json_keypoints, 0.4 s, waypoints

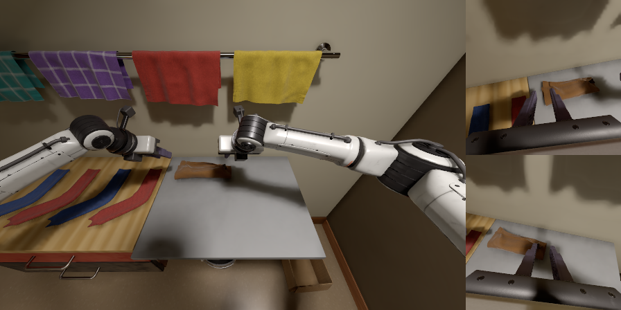R 598 3 902, 59 17 -79, 14 -98 -11, 33. L 594 267 903, 59 -16 -79, -11 -99 11, 35. Base. Head 0 42. Camera 154 0 1300, 74 0 -67, 0 -100 0
{"right": {"points": [526.9, -17.5, 996.5, 593.9, 29.5, 904.9, 601.2, -22.9, 898.7]}, "left": {"points": [522.8, 286.1, 997.6, 591.2, 240.3, 906.0, 597.2, 294.4, 899.8]}, "base": [0.0, 0.0, 0.000], "head": [0.002, 0.733]}

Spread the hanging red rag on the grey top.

{"right": {"points": [503.0, -6.3, 994.6, 589.7, 37.5, 918.5, 607.5, -15.9, 929.6]}, "left": {"points": [500.1, 281.4, 997.0, 588.4, 243.7, 919.3, 603.0, 299.4, 931.1]}}
